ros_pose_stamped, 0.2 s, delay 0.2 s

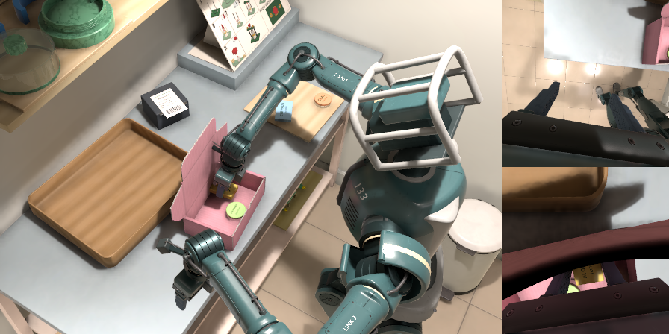R 495 -161 887, 20 -5 -98, -19 -98 1, 47. L 433 293 1116, 16 -8 -98, -43 -90 0, 86. Base. Camera 194 867 2290, 13 -62 -77, -97 -23 1
right_pose: {position: {x: 0.4949, y: -0.1615, z: 0.8865}, orientation: {x: 0.990, y: -0.092, z: 0.102, w: 0.015}}
right_gripper: {position: 0.0473}
left_pose: {position: {x: 0.4333, y: 0.2927, z: 1.1163}, orientation: {x: 0.972, y: -0.217, z: 0.086, w: 0.020}}
left_gripper: {position: 0.0856}
base: {forward: 0.0000, left: 0.0000, turn_left: 0.000}

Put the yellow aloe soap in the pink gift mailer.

right_pose: {position: {x: 0.4950, y: -0.1610, z: 0.8690}, orientation: {x: 0.990, y: -0.092, z: 0.103, w: 0.014}}
right_gripper: {position: 0.0625}
left_pose: {position: {x: 0.4332, y: 0.2927, z: 1.1161}, orientation: {x: 0.972, y: -0.218, z: 0.085, w: 0.020}}
